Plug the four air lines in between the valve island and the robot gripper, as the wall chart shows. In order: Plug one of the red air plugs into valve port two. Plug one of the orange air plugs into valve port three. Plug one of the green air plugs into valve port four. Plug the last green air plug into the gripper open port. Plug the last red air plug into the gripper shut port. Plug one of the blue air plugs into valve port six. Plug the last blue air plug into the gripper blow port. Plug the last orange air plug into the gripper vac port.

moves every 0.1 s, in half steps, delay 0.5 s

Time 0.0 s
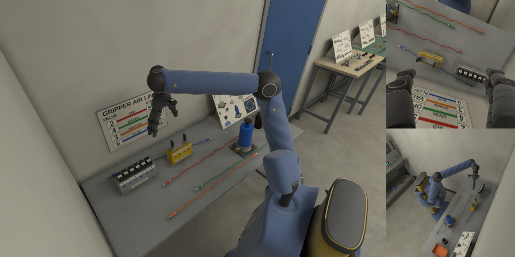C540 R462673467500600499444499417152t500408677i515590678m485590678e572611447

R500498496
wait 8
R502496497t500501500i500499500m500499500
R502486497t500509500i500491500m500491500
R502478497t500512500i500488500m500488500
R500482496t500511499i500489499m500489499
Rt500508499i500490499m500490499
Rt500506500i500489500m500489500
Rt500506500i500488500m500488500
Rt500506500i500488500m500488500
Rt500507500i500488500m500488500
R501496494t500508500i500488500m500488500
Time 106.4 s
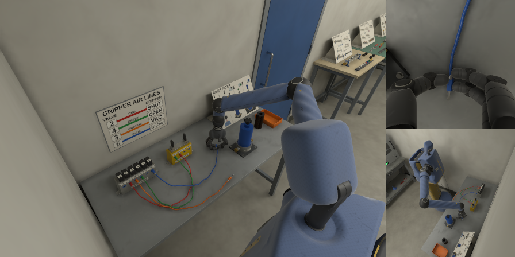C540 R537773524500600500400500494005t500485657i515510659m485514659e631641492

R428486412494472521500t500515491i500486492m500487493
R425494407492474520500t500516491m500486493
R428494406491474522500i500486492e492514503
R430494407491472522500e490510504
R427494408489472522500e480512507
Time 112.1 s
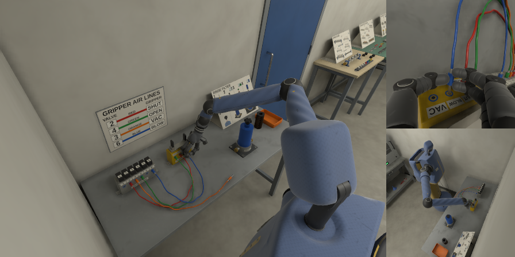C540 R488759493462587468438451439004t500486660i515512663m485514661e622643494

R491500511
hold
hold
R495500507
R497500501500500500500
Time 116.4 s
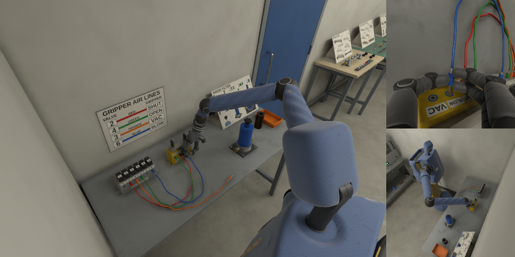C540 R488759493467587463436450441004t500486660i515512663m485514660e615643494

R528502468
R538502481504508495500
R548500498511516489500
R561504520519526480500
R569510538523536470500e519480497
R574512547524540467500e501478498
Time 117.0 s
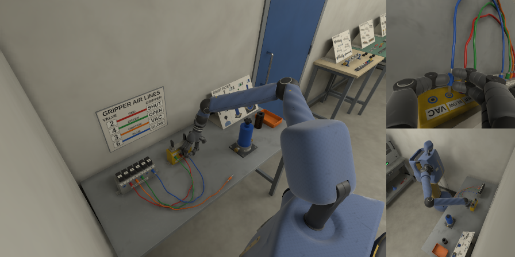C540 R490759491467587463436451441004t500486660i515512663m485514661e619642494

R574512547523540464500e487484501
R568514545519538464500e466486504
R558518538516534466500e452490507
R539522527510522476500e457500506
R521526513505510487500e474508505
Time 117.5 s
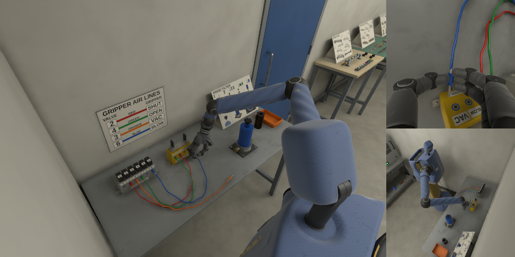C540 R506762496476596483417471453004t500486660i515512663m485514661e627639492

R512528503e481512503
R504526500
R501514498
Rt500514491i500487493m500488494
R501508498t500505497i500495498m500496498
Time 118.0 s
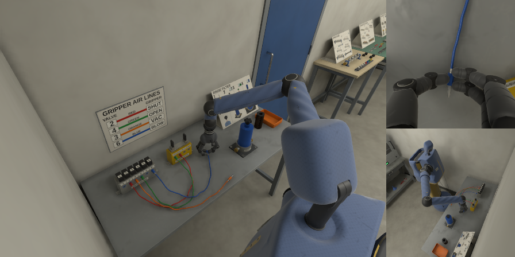C540 R521768507499600499403498477004t500486660i515512663m485514661e620638493

Rt500499500i500501500m500501500
Rt500498500i500503500m500503500
Rt500497500i500504501m500504500
Rt500496500i500505501m500505500
Rt500492501i500511500m500509500
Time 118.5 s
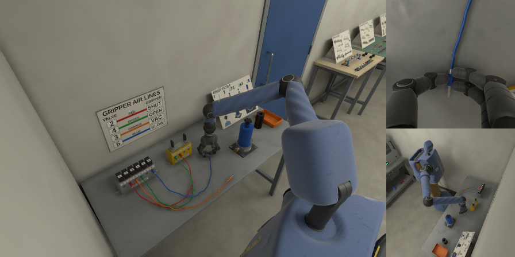C540 R522771507500600500403500477004t500485659i515511662m485513660e619638493

Rt500492501i500512500m500506500
Rt500493500i500511500m500504500
Rm500499500
Rt500498500i500503500
Rt500501500i500499500
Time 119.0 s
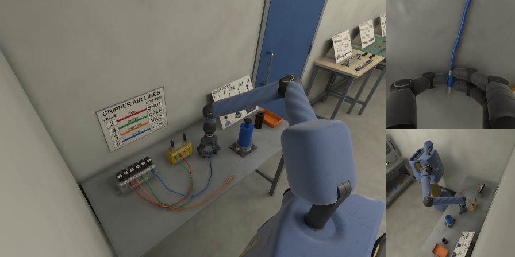C540 R522773507500600500403500477013t500481659i515514660m485518660e619639494

Rt500505499m500499499
Rt500508497i500495498m500497498
Rt500511496i500493497m500493497
Rt500510496i500492497m500493497
Rt500506498
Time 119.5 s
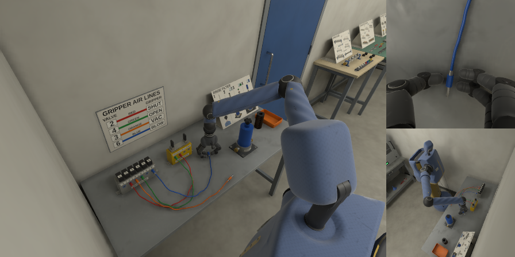C540 R522773507500600500403500477027t500474659i515526660m485521660e619639494

Rt500492504i500502503m500506503
R501494496t500490504i500504503
Rm500507504
Rt500497501m500502501
hold
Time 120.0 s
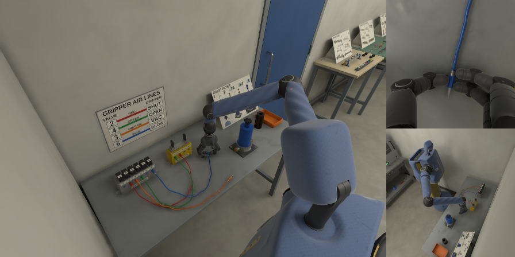C540 R522773507500600500403500477009t500485655i515517657m485516657e619639494

Rt500501499
R500498496500502500500t500504499i500499500m500498499
R497500490500506500500t500505498i500498499m500497498
R498502488500508500500t500501500i500499500m500498499
R499504493t500503499i500497499m500497499
R500506496t500505498i500496499m500496499
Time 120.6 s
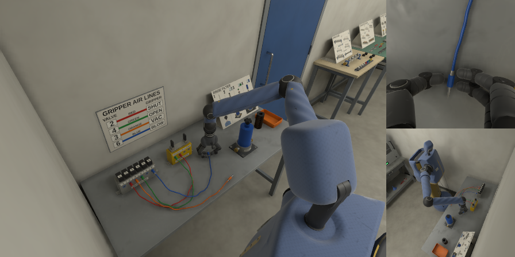C540 R522773507500600500403500477023t500476659i515521660m485522661e619639494

Rt500503498i500497499
Rt500501500i500498500m500498500
Rm500499501
Rt500505498i500496499m500495499
Rt500510495i500492497m500491497
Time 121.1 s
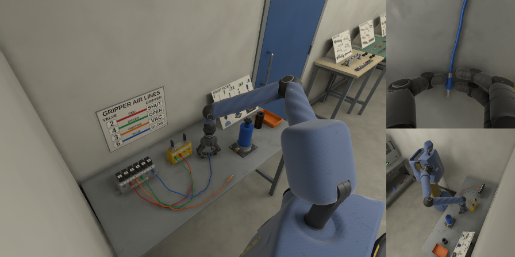C540 R521773506500600500402500481013t500482657i515518658m485518658e618640494

Rt500513493i500489495m500488495
R503502497t500513494i500489496
Rm500489496
Ri500489496m500488496
Rt500513493
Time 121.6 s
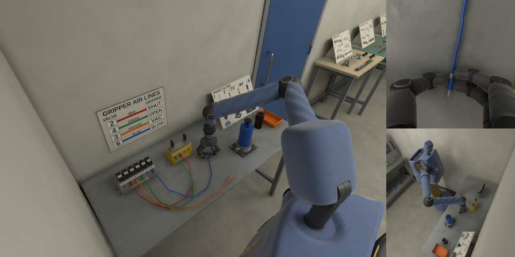C540 R521773506500600500402500481007t500485656i515515657m485515657e619640494

Ri500488495m500487495
R503500497
R503484497
R503464497500498500500
R501436496499490508500t500515492i500487494m500487494e540478492
R496420490497480518500e565478488
R477426465494470526500
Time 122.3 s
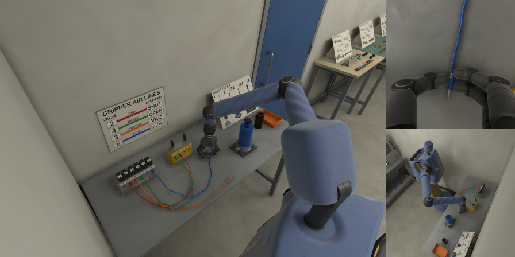C540 R521773506500600500402500481005t500486656i515514658m485514658e619640494

R454446438492464529500m500485493
R435470420490464530500
R428486412488466530500e513516499
R427496419486468529500e499518502
R432500434485468526500e491524505
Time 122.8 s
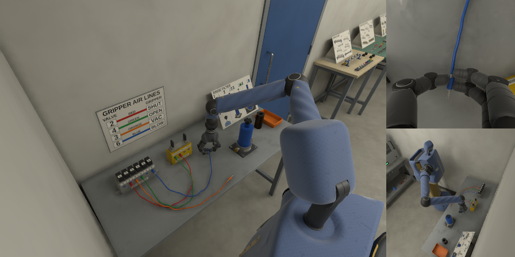C540 R521760505491600498405491471005t500487657i515513660m485514660e631635491

R446516474485472522500e486528507
R457530511486478518500e475530507
R470528527490486513500e476526505
R476516527494492509500e483518506
R486506514498496506500e486508503
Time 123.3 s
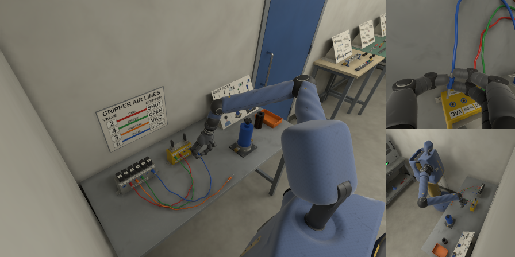C540 R503754484469593482424464445005t500486657i515513660m485514660e632639491

Re497506501
hold
hold
hold
hold
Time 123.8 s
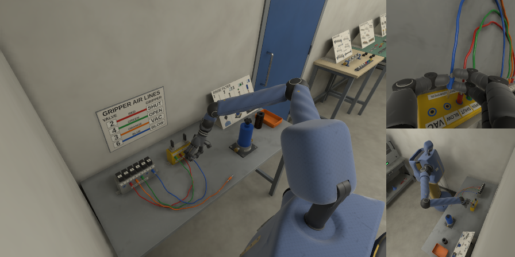C540 R493760487462587469439451438005t500486658i515513660m485514660e627643493

R496494505500502500500
R491492511498502499500
R488492513499502497500
R488496513
R488496513500502500500
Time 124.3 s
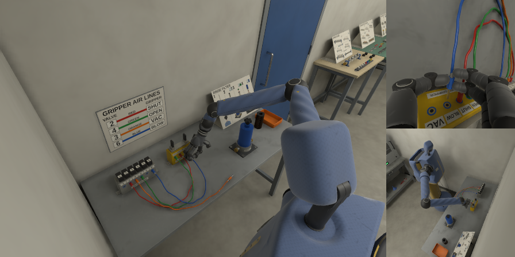C540 R493760487461587469439450438005t500486658i515513660m485514660e627643493

R490498509500502500500
R493498506
Rt500516490i500486492m500485491
hold
hold
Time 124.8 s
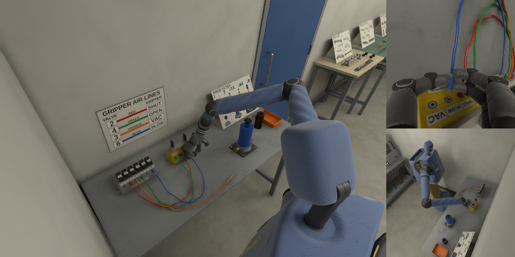C540 R490759491462587468438450440005t500486658i515513660m485514660e624643493

R496498505500502500500
R489498511
R485496516
R484496519500500500500
R485498520500498500500
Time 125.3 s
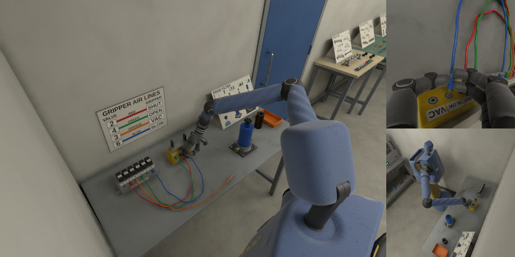C540 R489759492461587469437450440004t500486658i515512659m485515661e623643493

R482498523502498501500e475496503
R484498519e478492502
Re488500502
hold
hold
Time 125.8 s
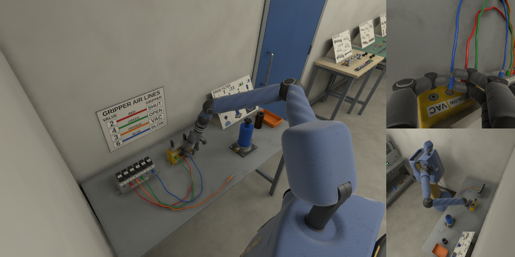C540 R487759494462587468437450440004t500487657i515512659m485515661e620644494

R495500507
R501498498t500515490i500487493m500485492
Rt500509494i500492496m500490495
R501500498t500498499i500502499m500500498
Rt500490502i500509501m500507500
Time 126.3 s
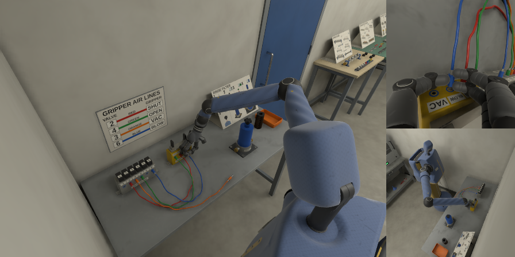C540 R487759495462587468438451439004t500487658i515513659m485515660e618643494

Rt500488502i500510501m500508500
Rt500491501i500509502m500507501
Rt500497500i500504501
Ri500501500m500501500
Ri500499500m500499500
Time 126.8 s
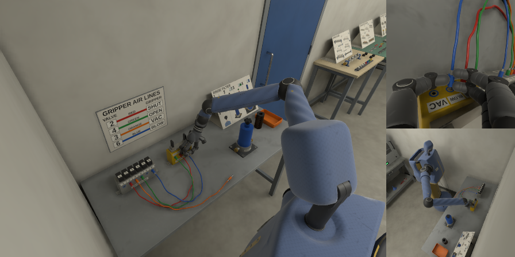C540 R487759495462587469438451439007t500486657i515514658m485516660e620643494

R501498492
R500500489
R501502487
R501502487
hold
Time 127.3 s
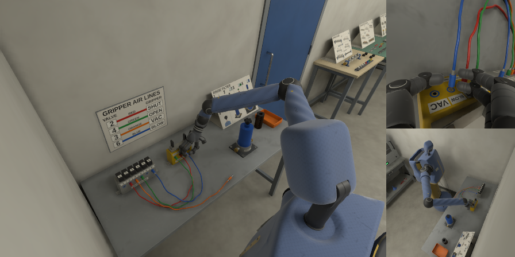C540 R487759495462587469438451439025t500476659i515523660m485523660e620643494

hold
Rt500504500i500496500m500496500
Rt500505500i500495500m500495500
Ri500495500m500495500
Rt500504500i500495500m500495500
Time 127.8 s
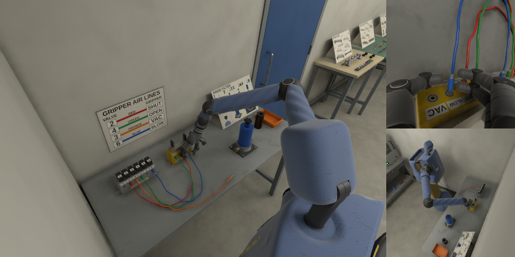C540 R487760493462587469438451439024t500476659i515523660m485522660e620644494

R500496496t500503500i500495500m500495500
Rt500503500i500495500m500495500
Rt500499500i500495500m500501500
Rt500499499i500495500m500501499
Ri500498499
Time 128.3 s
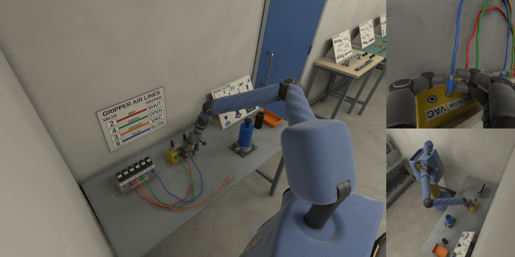C540 R487760493462587469438451439014t500481659i515517660m485517660e620644494

Rt500507496i500495497m500493497
Rt500514493i500491494m500488495
R501498498t500514493i500490494m500488495
R500498500t500512494
R494496504
R488496513t500513493i500489495m500488495
R484496519t500514492i500488494m500487494
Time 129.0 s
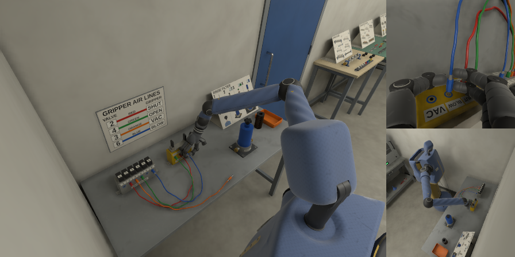C540 R487760493462587469438451439007t500484658i515512659m485514659e620644494

R480494522t500516490i500486492m500485492
Rm500485492
hold
hold
R499496502e494494500
R503498497e498494499
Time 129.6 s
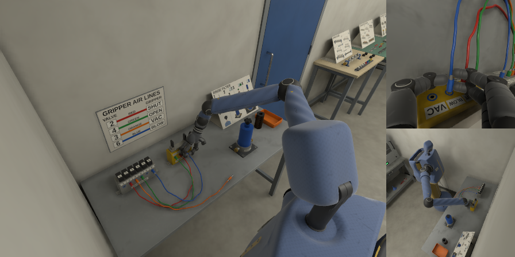C540 R485760495462587469438451439006t500484658i515512660m485514660e617644494

R503500497e500502500
Rt500515491i500486493
Rt500510494i500492495m500490495
R501498498t500500499i500502499m500500499
Rt500493501i500509500m500507500
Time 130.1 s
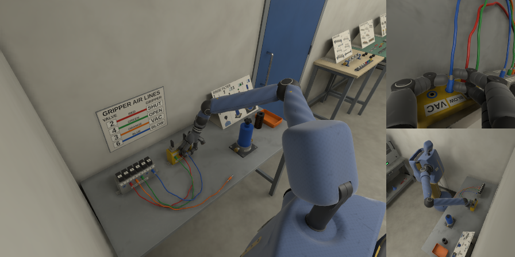C540 R485760495461587469438451439006t500485658i515512660m485514660e618643494

Rt500492502i500509501m500507501
Ri500508501m500507501
Rt500498500i500503500m500503500
Rm500502500
R499496497
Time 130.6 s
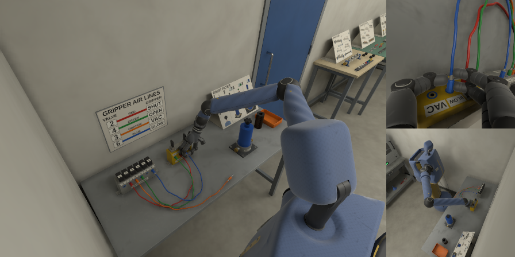C540 R485761495462587469438451439009t500484657i515514659m485515660e618643494

hold
hold
hold
R507480503m500501501
R517464505501502498500
R531454493503512497500m500499500
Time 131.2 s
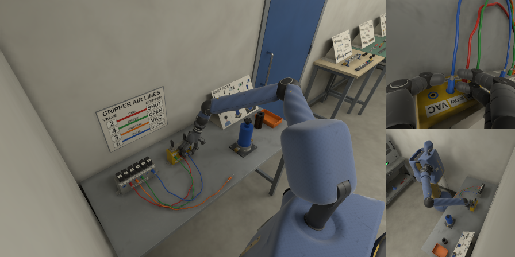C540 R485761495462587469438450439022t500477658i515522660m485522660e618643494

R540456475505522493500
R559464461507536488500
R575476448507546483500e578494484
R590490443507550483500e575496481
R595500441506552481500e568502482
R597504442504554480500e554504483
